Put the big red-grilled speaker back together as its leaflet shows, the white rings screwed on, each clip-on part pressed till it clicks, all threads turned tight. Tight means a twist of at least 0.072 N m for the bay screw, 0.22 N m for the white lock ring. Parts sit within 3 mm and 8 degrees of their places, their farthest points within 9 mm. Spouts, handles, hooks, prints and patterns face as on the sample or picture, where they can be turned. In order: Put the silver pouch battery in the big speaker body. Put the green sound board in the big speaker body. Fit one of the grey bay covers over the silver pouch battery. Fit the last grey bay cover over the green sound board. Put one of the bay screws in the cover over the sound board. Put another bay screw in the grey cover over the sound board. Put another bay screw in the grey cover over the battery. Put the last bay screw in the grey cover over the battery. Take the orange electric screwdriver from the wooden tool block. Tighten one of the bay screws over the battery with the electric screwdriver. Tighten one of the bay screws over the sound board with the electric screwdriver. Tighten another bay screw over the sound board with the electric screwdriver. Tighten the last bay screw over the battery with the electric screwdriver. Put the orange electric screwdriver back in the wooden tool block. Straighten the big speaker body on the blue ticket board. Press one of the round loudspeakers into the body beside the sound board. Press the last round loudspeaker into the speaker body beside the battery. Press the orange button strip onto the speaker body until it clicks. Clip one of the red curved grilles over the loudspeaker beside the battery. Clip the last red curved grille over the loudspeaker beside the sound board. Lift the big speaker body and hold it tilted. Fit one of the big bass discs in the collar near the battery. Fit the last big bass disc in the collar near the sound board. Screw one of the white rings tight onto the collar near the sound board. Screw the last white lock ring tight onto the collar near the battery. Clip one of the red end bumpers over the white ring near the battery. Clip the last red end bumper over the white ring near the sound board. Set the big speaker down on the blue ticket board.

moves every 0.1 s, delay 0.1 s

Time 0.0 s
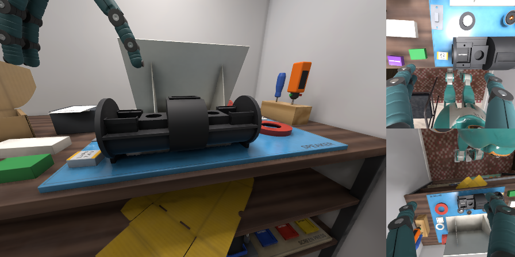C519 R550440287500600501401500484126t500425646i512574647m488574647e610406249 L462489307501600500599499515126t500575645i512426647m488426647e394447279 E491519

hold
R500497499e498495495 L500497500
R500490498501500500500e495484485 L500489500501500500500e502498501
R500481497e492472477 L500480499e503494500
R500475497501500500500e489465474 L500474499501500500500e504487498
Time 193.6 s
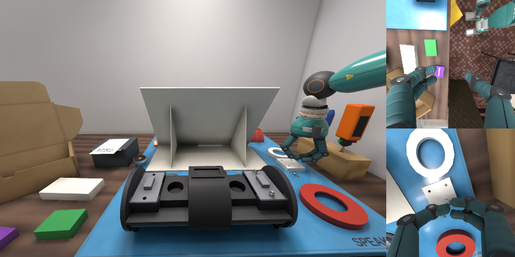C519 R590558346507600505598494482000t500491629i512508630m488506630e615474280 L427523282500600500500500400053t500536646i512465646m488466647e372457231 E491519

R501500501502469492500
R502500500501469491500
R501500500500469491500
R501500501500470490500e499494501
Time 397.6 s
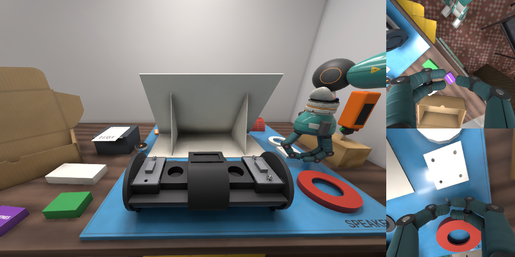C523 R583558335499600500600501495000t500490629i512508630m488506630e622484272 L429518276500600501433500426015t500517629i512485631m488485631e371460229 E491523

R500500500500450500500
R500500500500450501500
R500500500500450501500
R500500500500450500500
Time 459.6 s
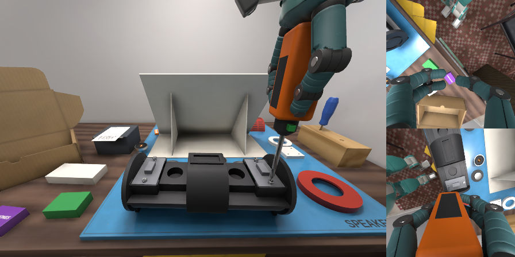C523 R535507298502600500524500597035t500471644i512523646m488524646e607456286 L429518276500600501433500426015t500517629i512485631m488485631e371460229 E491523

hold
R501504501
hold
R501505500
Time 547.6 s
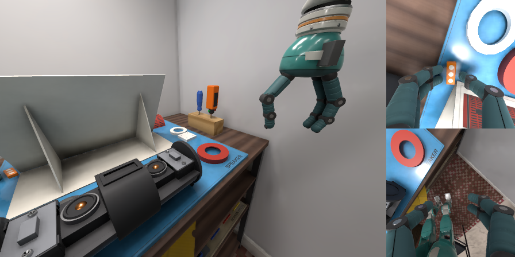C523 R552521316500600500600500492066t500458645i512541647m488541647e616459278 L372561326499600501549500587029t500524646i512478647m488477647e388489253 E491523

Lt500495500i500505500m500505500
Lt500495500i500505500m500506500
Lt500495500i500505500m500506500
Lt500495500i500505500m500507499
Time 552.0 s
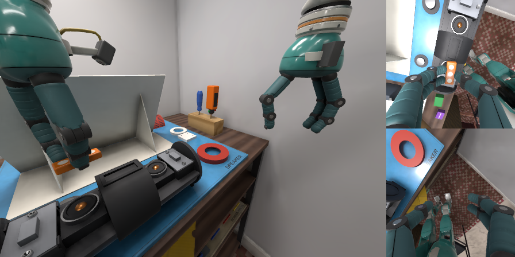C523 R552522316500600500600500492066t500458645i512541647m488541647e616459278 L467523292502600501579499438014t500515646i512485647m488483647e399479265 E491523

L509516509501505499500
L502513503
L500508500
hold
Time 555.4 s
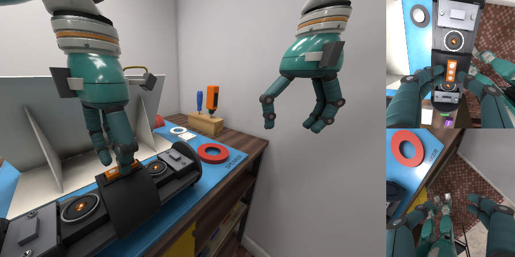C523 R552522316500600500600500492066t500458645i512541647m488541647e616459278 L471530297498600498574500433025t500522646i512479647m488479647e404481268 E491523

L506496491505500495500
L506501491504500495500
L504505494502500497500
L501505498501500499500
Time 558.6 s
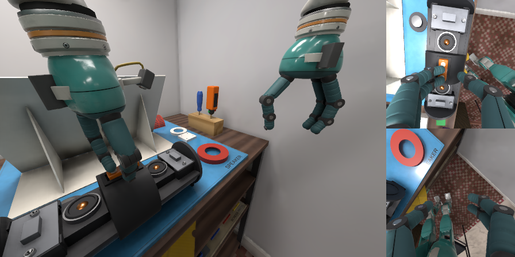C523 R552522316500600500600500492066t500458645i512541647m488541647e616460279 L474531294504600507574502433023t500522645i512481646m488481646e401484266 E491523

Li500492505m500490505
Li500491505
Lm500489505
hold
Li500491504m500488504
L501516500i500490504
hold
Lm500488504
Li500490504m500488504
L501517501
Lm500487504
hold
Li500490504
hold
Li500489504
Lm500486504
L501513500
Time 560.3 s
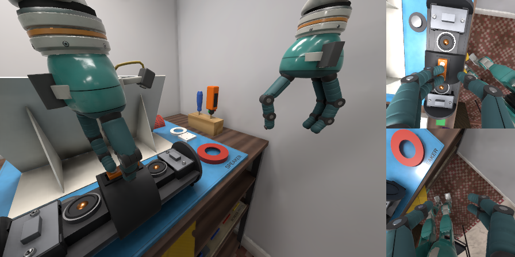C523 R552522316500600500600500492066t500458645i512541647m488541647e616459279 L474531294504600507574502433024t500522645i512480646m488480646e401484266 E491523

L500506500
L499503500
L499503501
L498504501i500493502m500491502
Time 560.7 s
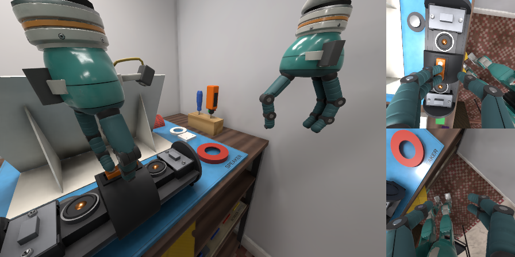C523 R552521316500600500600500492066t500458645i512541647m488541647e616459278 L474530293505600506574500433029t500522645i512476649m488475649e401484266 E491523

L498505499i500496501m500497501
L497505498i500497500m500499500
L497505497i500499499m500501499
Li500500499m500503499
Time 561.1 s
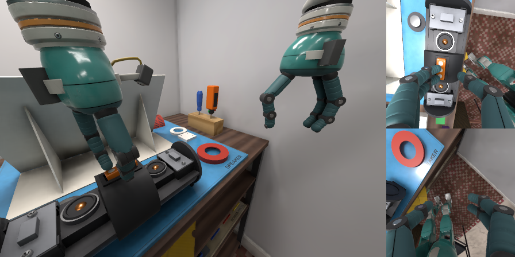C523 R552521316500600500600500492066t500458645i512541647m488541647e616459278 L473530293505600506574500433032t500522645i512473649m488472649e400484265 E491523

Li500502499m500504499
Li500503499m500504499
Li500504499m500505499
Li500504499m500506499
L500505498i500504499m500507498
L500507498m500508498
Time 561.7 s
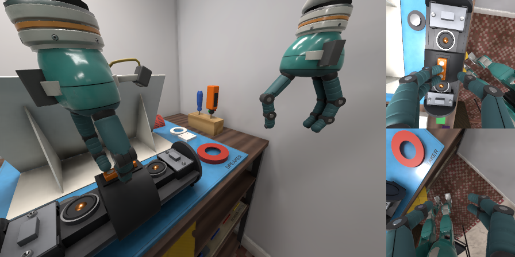C523 R552521316500600500600500492066t500458645i512541647m488541647e616459278 L473530293505600506574500433029t500522645i512477647m488474648e400484265 E491523

L501508499m500508499
L501509499m500508499
Lm500507500
L502509498m500507500
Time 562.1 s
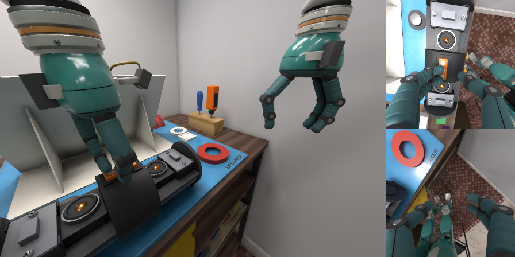C523 R552522316500600500600500492066t500458645i512541647m488541647e616459278 L473531293504600506574501433025t500522645i512481646m488478646e400484265 E491523

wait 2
Lm500507501
Li500498501
Lm500507501
Lm500507501
hold
L503511497i500498501
L503513497
L503514497m500507501
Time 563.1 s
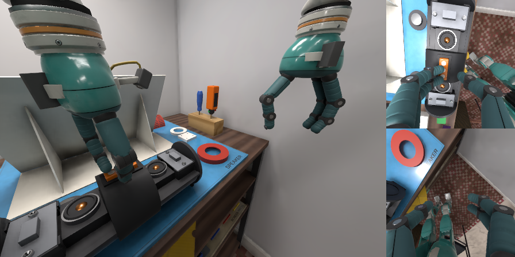C523 R552522316500600500600500492066t500458645i512541647m488541647e616459278 L473531293504600506574502433025t500522645i512480647m488479646e401484265 E491523

L503515497
L503516497
Li500497501
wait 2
Li500496501
Lm500506502
hold
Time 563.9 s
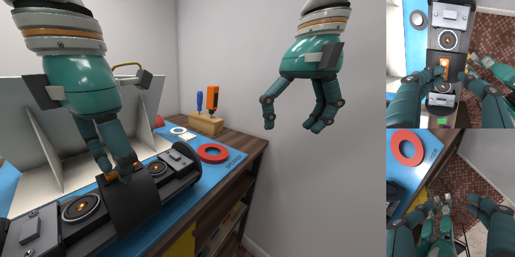C523 R552522316500600500600500492066t500458645i512541647m488541647e616459278 L473531293503600507574503433024t500522645i512481646m488480646e401484265 E491523

hold
Li500495501
L503516497i500495502
hold
L503517497i500495502
Lm500505503
hold
Li500494502
hold
hold
Lm500504503
Li500494502
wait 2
L503512497m500503503
L503507496i500493502
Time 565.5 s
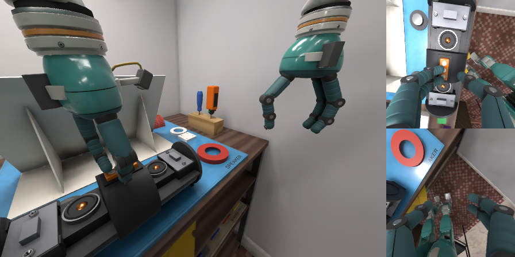C523 R552522316500600500600500492066t500458645i512541647m488541647e616459278 L473531293503600507574503433025t500522645i512479647m488480647e401484266 E491523

L503501497
L503495497i500499500
L503491499i500504499
L503491502i500505499m500501499
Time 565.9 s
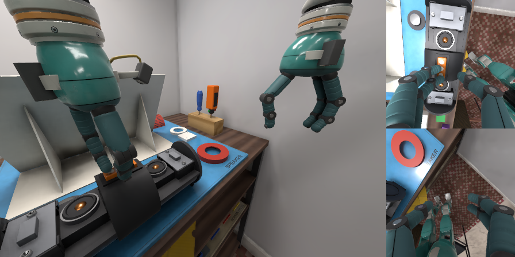C523 R552521316500600500600500492066t500458645i512541647m488541647e616459278 L474528292504600505574500433026t500522645i512474648m488482649e401483266 E491523

L502495502i500504499m500498498
Lm500497498
hold
L500502500
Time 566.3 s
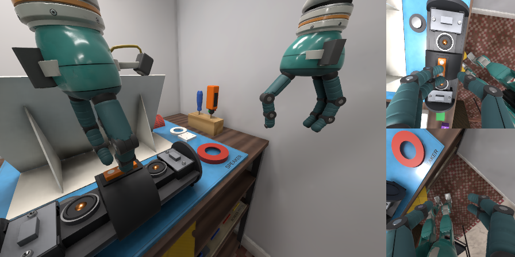C523 R552521316500600500600500492066t500458645i512541647m488541647e616459278 L474526293505600505574499433025t500522645i512479647m488480647e401482266 E491523

hold
hold
L500503500
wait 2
L500502500
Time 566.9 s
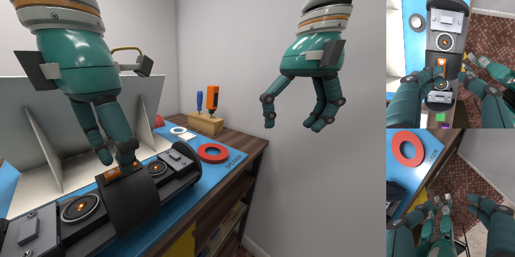C523 R552521316500600500600500492066t500458645i512541647m488541647e616459278 L474527293505600505574499433025t500522645i512479647m488480647e401482266 E491523

hold
hold
L501504502498503502500
L502507504496505505500
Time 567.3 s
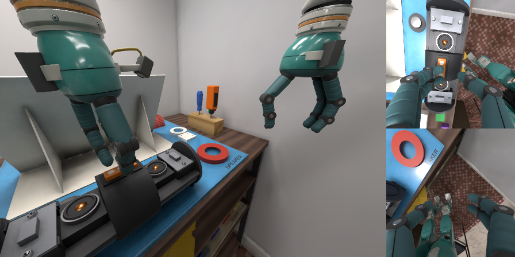C523 R552521316500600500600500492066t500458645i512541647m488541647e616459278 L474528293504600504573499431025t500522645i512479647m488480647e402482266 E491523

L502508503497504504500
L501508502498503502500
L500506500
hold
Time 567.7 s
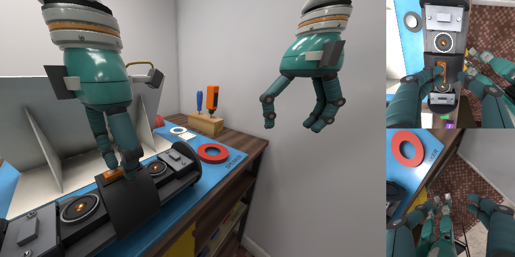C523 R552521316500600500600500492066t500458645i512541647m488541647e616459278 L475530294500600500569500428025t500522645i512479647m488480647e405483268 E491523

L500501500
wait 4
L500500500
hold
hold
L500502500
L500504500
L500507500
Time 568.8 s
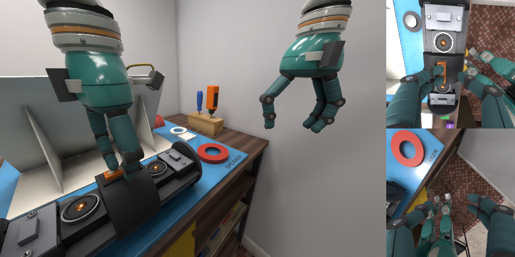C523 R552521316500600500600500492066t500458645i512541647m488541647e616459278 L475531294500600500569500428025t500522645i512479647m488480646e405483268 E491523

L500508500
L500508499
L501509499m500498501
hold
Lm500497502
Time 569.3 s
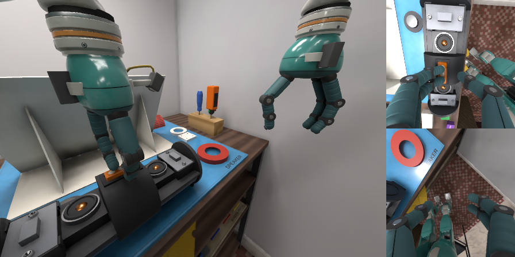C523 R552522316500600500600500492066t500458645i512541647m488541647e616459278 L475531295499600501570501428024t500522645i512480646m488481645e405483268 E491523

hold
Lm500496503
Li500498502
hold
Lm500495503
L500510499i500498502
L500513499
L500514499
L501515499i500497502m500494503
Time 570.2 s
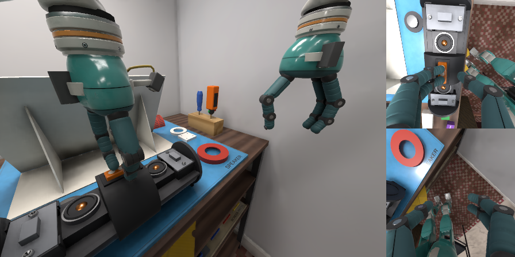C523 R552522316500600500600500492066t500458645i512541647m488541647e616459278 L474531295499600502570502428023t500522645i512481646m488481646e405484268 E491523

hold
L501515499i500496503m500493504
Lm500492504
hold
L501516498i500495503m500491504
hold
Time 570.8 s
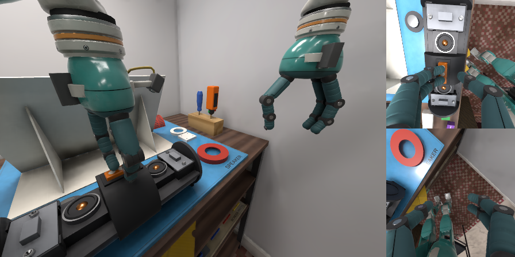C523 R552522316500600500600500492066t500458645i512541647m488541647e616460279 L474532295499600502570503428023t500522645i512481646m488482645e405484268 E491523

Lm500490505
L501516499i500494504
Lm500490505
R500497500 L501513499
R501494496 L501509499m500489505
R503486489 L500501499i500494503
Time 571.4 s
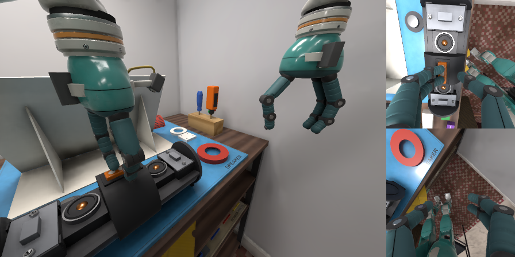C523 R552521315500600500600500492066t500458645i512541647m488541647e616459279 L475531295499600502570503428024t500522645i512480647m488481646e405483269 E491523

R505477481 L499489499
R506471476 L490479497e490481497
R506470473 L477474492i500503498m500503498e477471489
R505477476 L465477488i500504497m500507496e468476479
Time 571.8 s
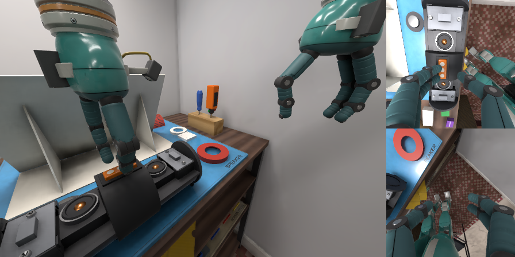C523 R554510306500600501600500492066t500458645i512541647m488541647e622452271 L472524293500600501569501428031t500522645i512475650m488471651e400476266 E491523

R503485485 L457480486i500504497m500507496
R502493493 L453482485498500500500i500502499m500504498
L452483485
R500501500 L453483486
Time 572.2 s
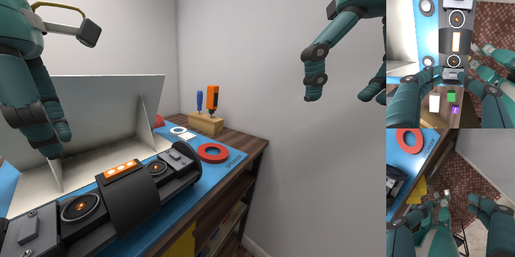C523 R555504300500600500600500492066t500458645i512541647m488541647e623450269 L453515287501600500570499428025t500522645i512479647m488479647e384469252 E491523

L453483486
L457484487499500500500
L465487489
L474491492
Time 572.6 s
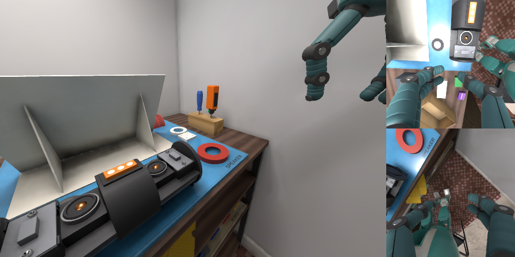C523 R555504300500600500600500492066t500458645i512541647m488541647e623450269 L435508281501600499570499428025t500522645i512480647m488479647e375464238 E491523

L483494495499500500500
L491497498
hold
L499501500
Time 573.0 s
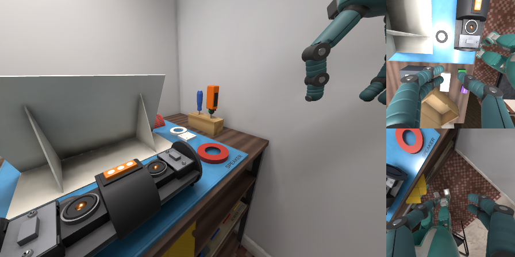C523 R555504300500600500600500492066t500458645i512541647m488541647e623450269 L426504279502600499569498428025t500522645i512480647m488479647e371461230 E491523

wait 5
R500501501
hold
hold
hold
B500499502
B500498507
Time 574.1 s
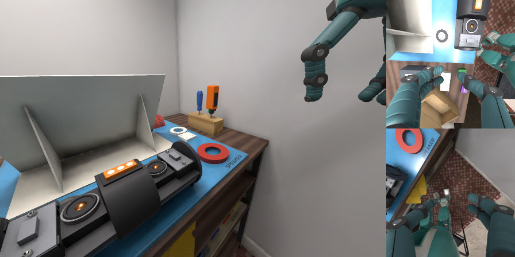C523 R555504300500600500600500492066t500458645i512541647m488541647e623450269 L426504279502600498570498428025t500522645i512480647m488479647e371461230 E491523

B499497513
B499495520
B499492528
B499490535
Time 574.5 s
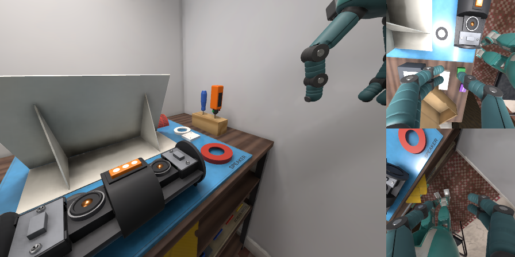C523 R555504300500600500600500492066t500458645i512541647m488541647e623450271 L426504279502600498570498428025t500522645i512480647m488479647e372461228 E491523

B499489541
B499487547
B498486552
B498484558
